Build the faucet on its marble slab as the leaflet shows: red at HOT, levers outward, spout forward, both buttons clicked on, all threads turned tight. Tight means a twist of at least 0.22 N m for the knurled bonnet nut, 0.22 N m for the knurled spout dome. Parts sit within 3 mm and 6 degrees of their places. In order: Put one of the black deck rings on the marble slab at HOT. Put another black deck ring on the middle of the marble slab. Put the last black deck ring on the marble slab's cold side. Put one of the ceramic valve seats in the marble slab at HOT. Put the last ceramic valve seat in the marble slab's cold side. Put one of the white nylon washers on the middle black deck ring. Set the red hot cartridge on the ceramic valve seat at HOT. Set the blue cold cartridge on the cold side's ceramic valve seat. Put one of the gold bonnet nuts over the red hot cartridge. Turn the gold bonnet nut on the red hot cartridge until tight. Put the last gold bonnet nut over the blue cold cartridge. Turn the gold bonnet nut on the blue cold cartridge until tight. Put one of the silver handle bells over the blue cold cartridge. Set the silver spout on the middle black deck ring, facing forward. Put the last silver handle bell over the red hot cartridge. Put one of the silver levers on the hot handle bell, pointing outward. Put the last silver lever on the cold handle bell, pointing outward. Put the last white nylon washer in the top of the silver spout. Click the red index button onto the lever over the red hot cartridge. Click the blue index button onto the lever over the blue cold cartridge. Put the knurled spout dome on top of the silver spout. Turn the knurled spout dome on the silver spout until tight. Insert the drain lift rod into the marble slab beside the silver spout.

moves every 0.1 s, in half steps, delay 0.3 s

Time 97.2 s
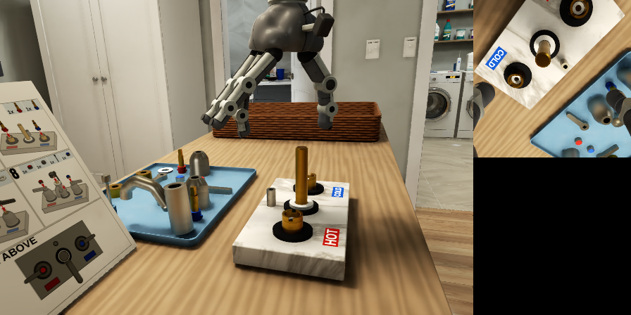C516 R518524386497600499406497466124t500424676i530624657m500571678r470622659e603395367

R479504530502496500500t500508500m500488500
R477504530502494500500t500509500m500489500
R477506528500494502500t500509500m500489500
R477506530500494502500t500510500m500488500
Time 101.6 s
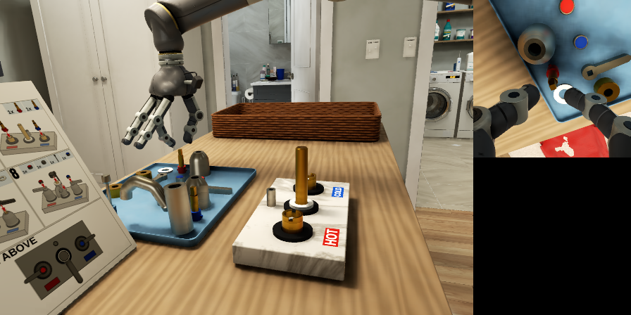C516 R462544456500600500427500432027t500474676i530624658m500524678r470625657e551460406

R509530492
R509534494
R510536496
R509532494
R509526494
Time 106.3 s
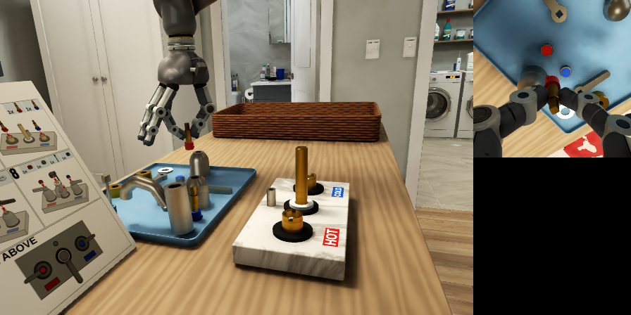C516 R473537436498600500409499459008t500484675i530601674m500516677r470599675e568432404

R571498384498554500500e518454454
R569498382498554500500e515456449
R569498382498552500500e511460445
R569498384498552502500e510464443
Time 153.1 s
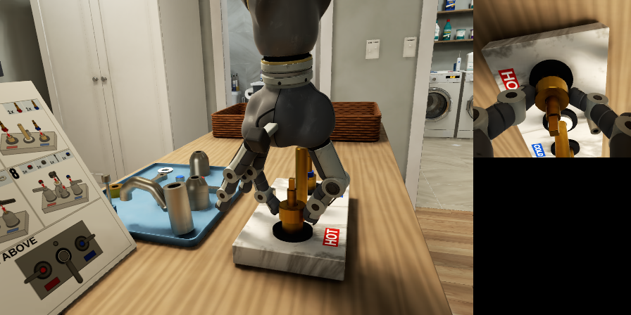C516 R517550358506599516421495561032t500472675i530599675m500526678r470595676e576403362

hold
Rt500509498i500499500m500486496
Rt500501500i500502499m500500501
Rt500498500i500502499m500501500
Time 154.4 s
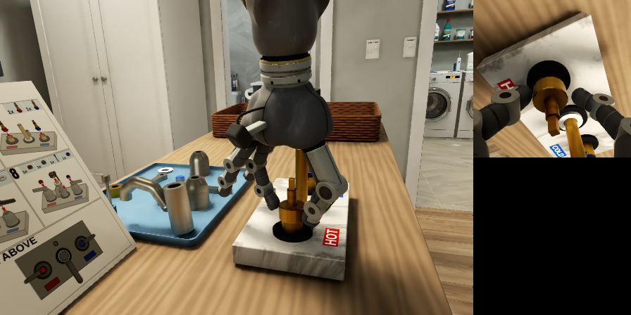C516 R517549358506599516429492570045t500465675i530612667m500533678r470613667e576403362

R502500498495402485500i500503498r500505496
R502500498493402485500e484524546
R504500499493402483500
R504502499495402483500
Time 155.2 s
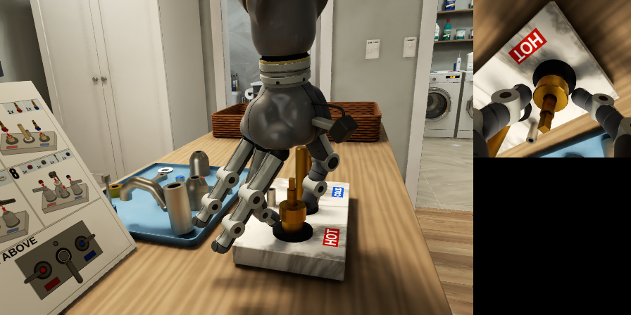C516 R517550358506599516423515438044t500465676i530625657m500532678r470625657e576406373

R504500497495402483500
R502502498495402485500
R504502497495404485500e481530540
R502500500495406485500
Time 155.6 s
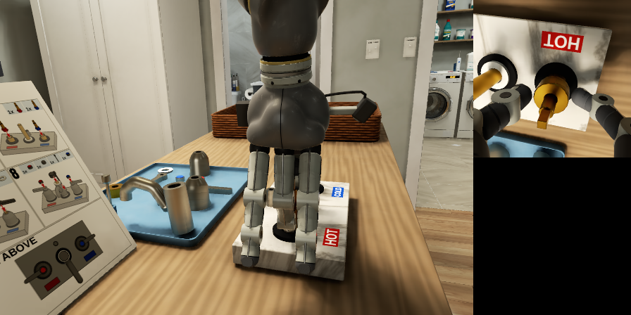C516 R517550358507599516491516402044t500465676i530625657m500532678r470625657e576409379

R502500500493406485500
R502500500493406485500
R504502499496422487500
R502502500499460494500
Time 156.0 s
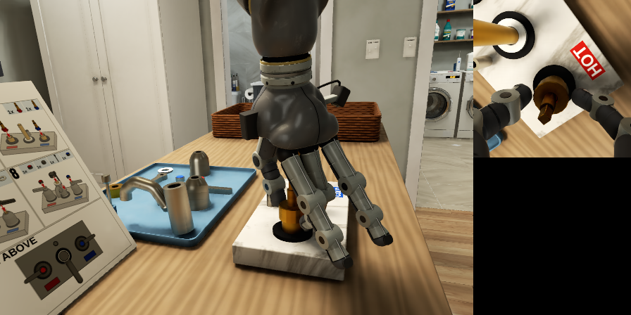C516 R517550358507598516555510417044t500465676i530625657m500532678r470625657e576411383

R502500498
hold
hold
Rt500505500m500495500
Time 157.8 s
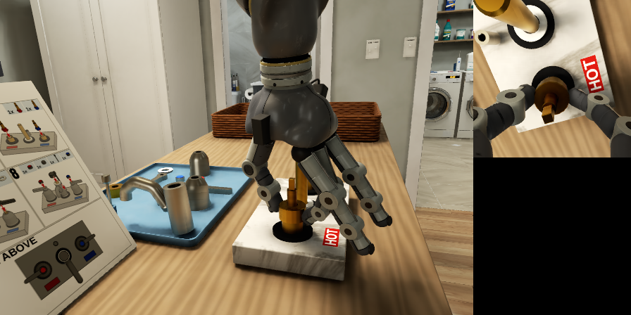C516 R518550358507598516569507428032t500471675i530612668m500526677r470611668e576412385

R500498500507598517500i500495503m500476492e484504493
R500500500507598517500
R502500500507598517500i500496502
R502500500509598517500
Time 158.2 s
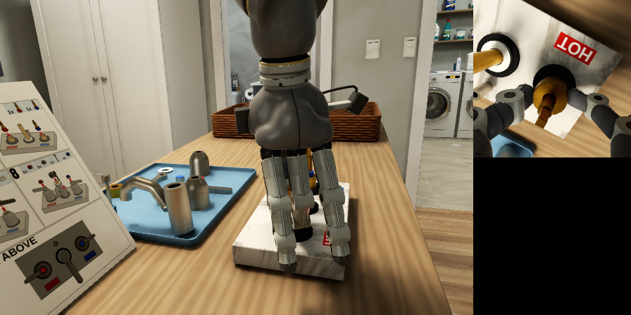C516 R517550358507599515498515401033t500469676i530606671m500525676r470602674e576409379

R502500500509598515500
R502500500507598515500i500498501e481508493
R502500500507596517500
R502500500507596517500
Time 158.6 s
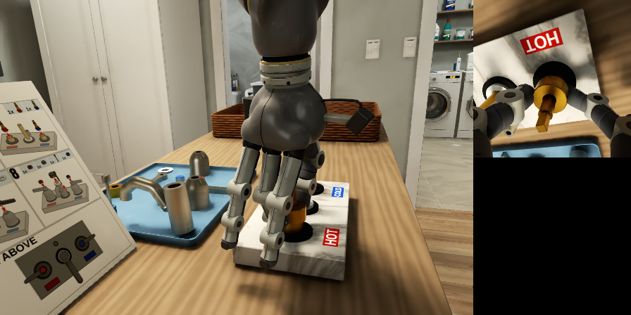C516 R517550358506599515428515432032t500469676i530600674m500525677r470600674e576406373

R502500498505598517500
R502500500505598517500
R500500500505598517500e479510494
R500502498505586515500
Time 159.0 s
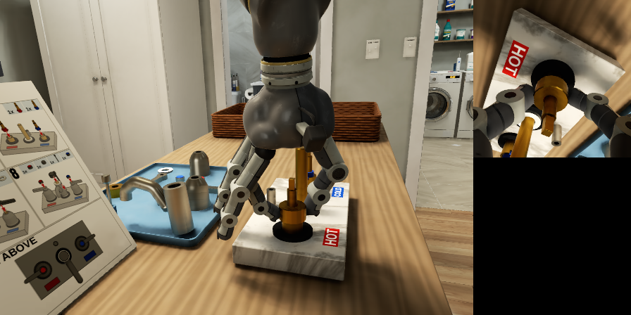C516 R517550358505599516401504511032t500470675i530598675m500526678r470600674e576404366

R500502500504548510500
hold
Rt500516495i500499500m500473489
hold
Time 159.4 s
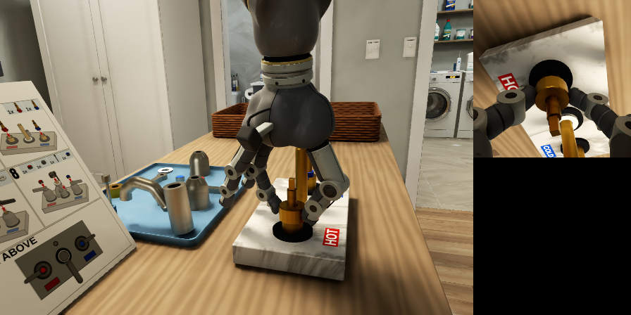C516 R518550358506599516427493568032t500472675i530598675m500527678r470600674e576403363

Rt500510497m500482494
Rt500502499i500501500m500496499
Rt500499500m500501500
Rt500498500m500502500
R500502500t500497500m500504500
Rm500504500
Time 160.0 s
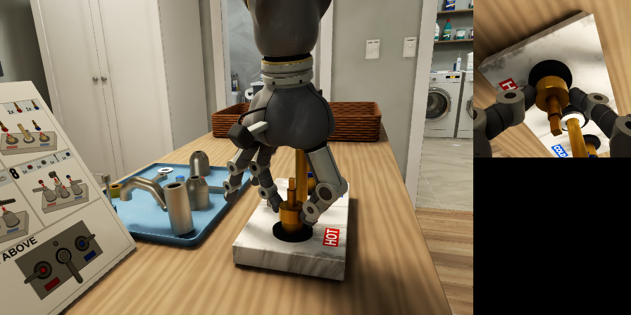C516 R517550358506599516432492572034t500470675i530598675m500527679r470600674e576403362

Rt500498500
hold
R504502497500488498500
R504502497496450490500
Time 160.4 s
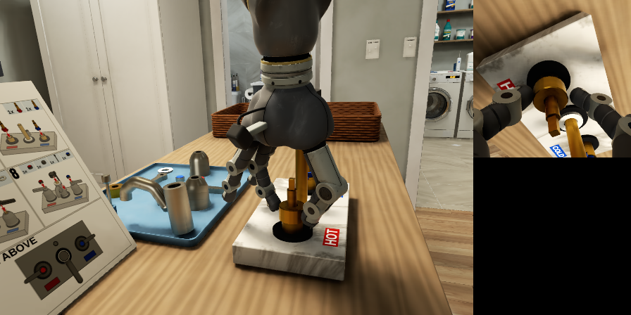C516 R517550358505599516431492572041t500467675i530598675m500531679r470600674e576403362

R502500498495416485500t500501500i500508496m500501499r500507496
R502500498495404485500t500500501i500515491r500514491
R502502498493402485500i500514491r500517488e482524546
R502502500493402483500i500511492
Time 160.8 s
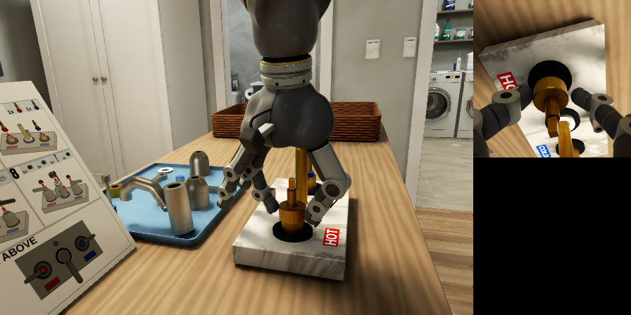C516 R517550358506599516414497551042t500466675i530599675m500532679r470601674e576403363

R502500500495402483500t500499500i500511491r500510492
R504500497495402485500i500509493
R504500497495402485500i500507494r500505496e481526544
R504502499495402485500i500504497
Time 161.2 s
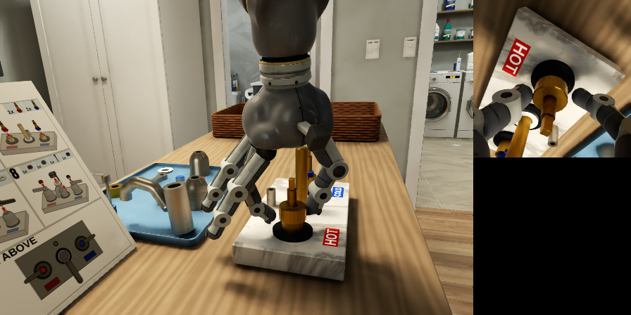C516 R517550358506599516403510477043t500466676i530615665m500533678r470618663e576405369

R502502500493402483500i500502498r500502498
R502502498495402483500i500501499
R502500498495402485500
R504500497495402485500i500504496e483528540
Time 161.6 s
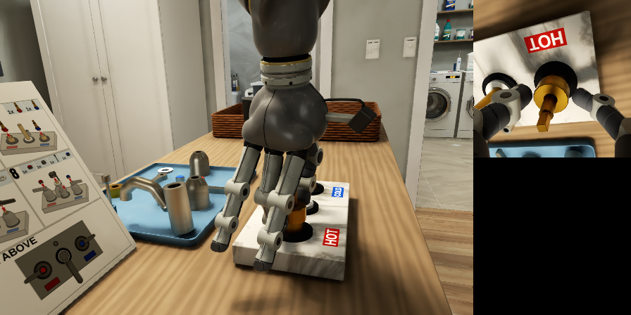C516 R517550358506599516448517416044t500465676i530624658m500533678r470624658e576407375

R504502499495404485500
R502502500495404483500i500505496
R504500497495402483500i500503497
R502500500493404485500i500503497
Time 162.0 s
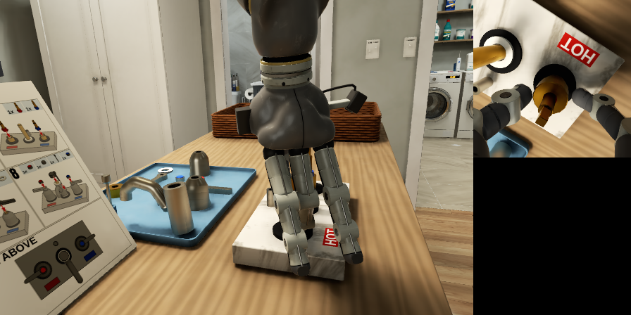C516 R517550358506598516524514404044t500465676i530621660m500533678r470624657e576410380

R504500499494416487500i500501499e486528533
R502502500497452492500
R502502500500486498500
R502500498
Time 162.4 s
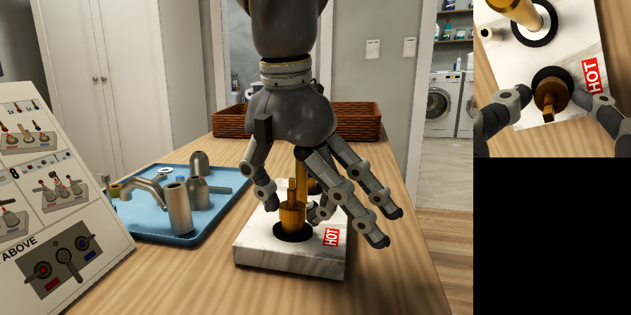C516 R518550358507598516588502452044t500465676i530625657m500533678r470624657e576413386

hold
Rt500504500m500496500
hold
Rt500504500m500496500
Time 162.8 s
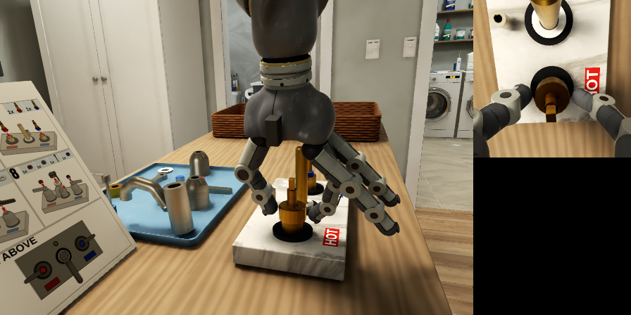C516 R517550358507598516591501458044t500465676i530625657m500533678r470624657e575413387

Rt500504500m500496500
Rt500501500m500496500
Rt500503499i500499501m500494498r500499501
Rt500510497i500494505m500485495r500494505
Rt500516495i500493506m500476491r500493506
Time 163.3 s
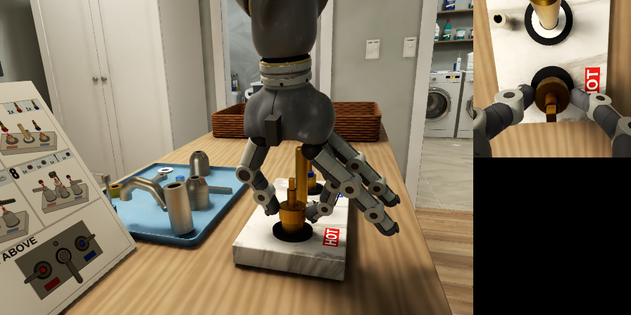C516 R517550358507598516590501457036t500469676i530625657m500529678r470624657e575413387

R502500500500510502500t500517495i500492506m500475491r500492506
R502500498503544508500t500517495i500492506m500474491r500492506
R502500498504578513500i500492506r500492506
R502500498505594517500i500492505r500492505
R502500498507598517500i500492505m500475491r500492505e484506493
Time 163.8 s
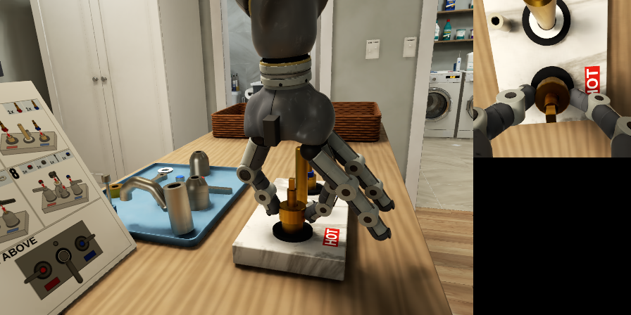C516 R517550358507598516587502450033t500471675i530617663m500527677r470616663e575413387

R500500498507598517500t500518494i500492505m500476492r500492505
R500500500507598517500i500492505r500492505
R502500500507598517500i500492505r500492504
R502500500507598517500i500494503m500477493r500493503e484504491
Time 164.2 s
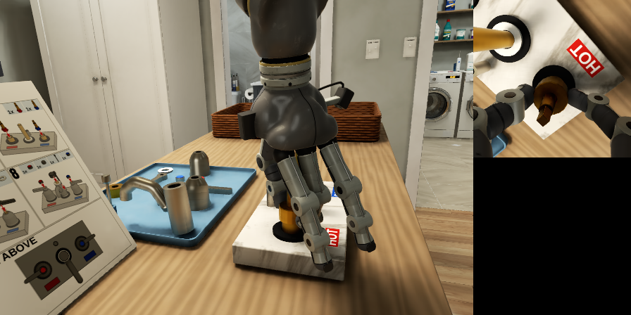C516 R517550358507598516531513406033t500469676i530607670m500526676r470607670e575411382

R502500500507598517500
R502500500507598517500r500497502
R502502500509598515500i500498501r500498501
R502502500509598515500e478508490
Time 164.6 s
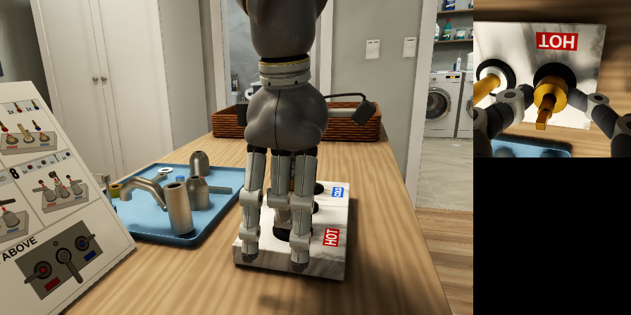C516 R517550358506599515455516412033t500469676i530598675m500526676r470597675e576408377

R502500500507598517500
R502500500507598517500
R502502498507598515500
R500502498505598515500
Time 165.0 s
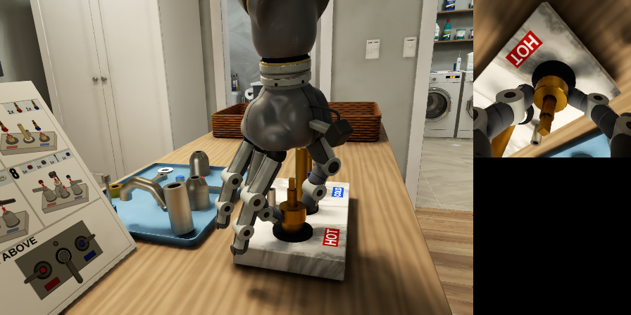C516 R517550358506599516405510470033t500470676i530596676m500526677r470595676e576406371

R500500500505598517500e479508494
R500500498507590517500
R500502500504554511500i500499500m500475490
hold
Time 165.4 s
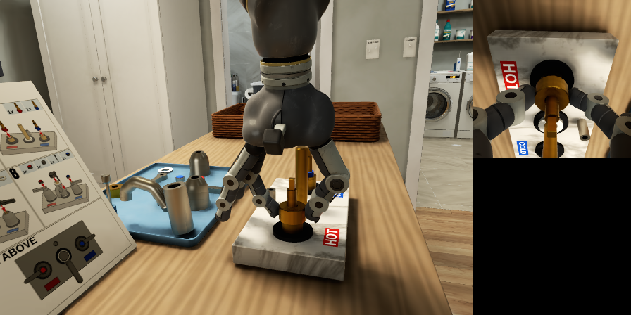C516 R517550358506599516416497553032t500471675i530596676m500527678r470595676e576404364

R498502500500502502500
hold
Rt500512497m500480493
Rt500504499m500493498
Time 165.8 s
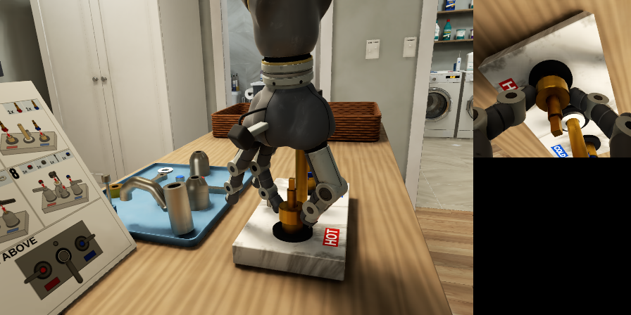C516 R518550358506599516431493572032t500472675i530594676m500527678r470595676e576403362

Rt500499500m500501500
Rt500498500m500502500
Rt500497500m500503500
Rt500497500m500504500
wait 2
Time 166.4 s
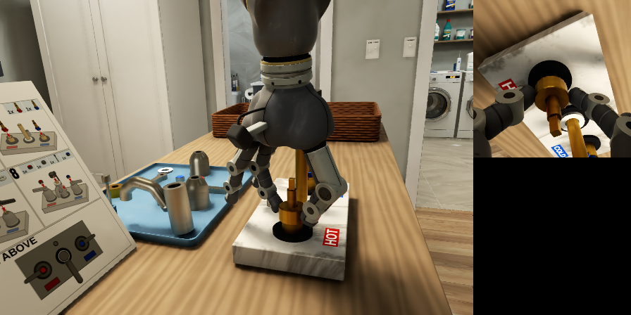C516 R517550358506599516432492573036t500469675i530595676m500528679r470595676e576403362

R504500499500492500500
R504500499499458494500
R502502498496420487500
R502502498495404483500i500505497m500501500r500505497e477524545
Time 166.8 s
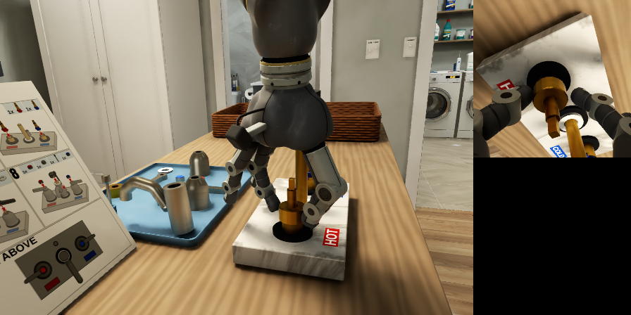C516 R517550358505599516431492572042t500466675i530595676m500532679r470595676e576403362

R502502498495402483500i500516492r500515492
R502500498493402485500i500517491r500517491
R504500497493402485500i500518489m500500499r500518489
R504502499495402485500
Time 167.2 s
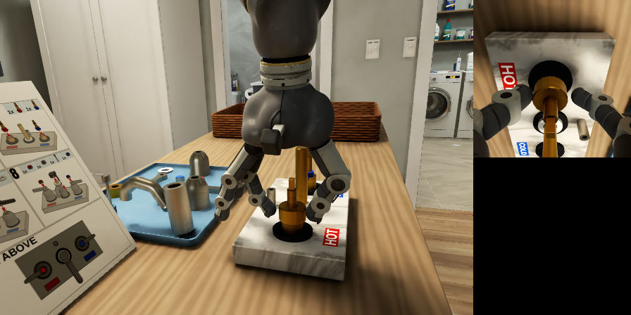C516 R517550358506599516404501529043t500466675i530596676m500532679r470596676e576404366

R502502500495402483500t500500501i500508494r500508494e479530544
R502502498495402483500i500505495r500506495
R502500498495402485500i500505496r500505496
R504500497495402485500i500505496r500504496
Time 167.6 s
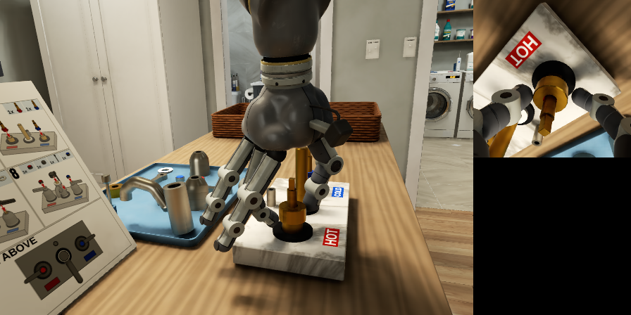C516 R517550358505599516412512454043t500466675i530617664m500533678r470616664e576406371

R504502497495404485500t500499500i500503497e479530542
R502502500495404483500i500504497r500502498
R502500500495402483500
R504500499493402485500
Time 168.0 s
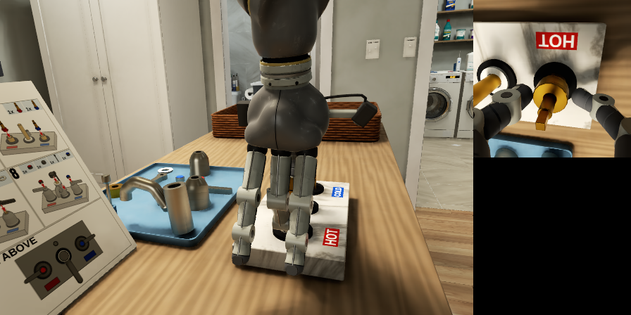C516 R517550358506599516472517406043t500466676i530621660m500533678r470622659e576408377

R504500499493404485500
R502502500495404485500e482530534
R502502498496410487500
R504500499496444490500
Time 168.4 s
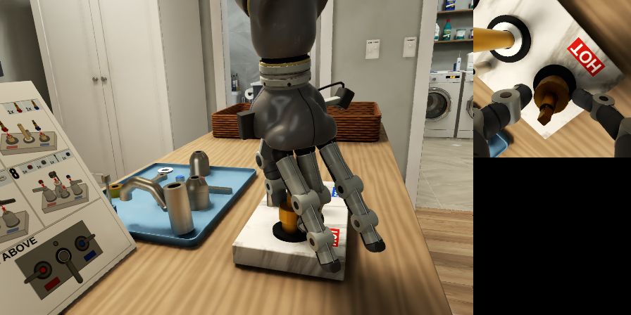C516 R518550358507599516555510417044t500465676i530624657m500533678r470625657e576412384

R504500499499482496500
hold
hold
Rt500504500m500497500
